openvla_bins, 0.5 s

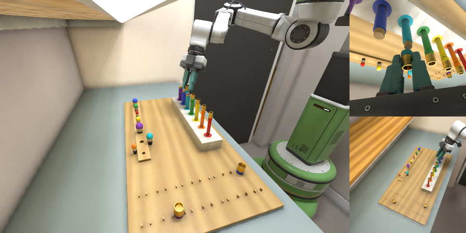R 54 -125 651, -24 97 10, 87 26 -42, 18. Camera 1293, 1 -86 -51

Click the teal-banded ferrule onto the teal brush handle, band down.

129 128 128 128 126 127 0
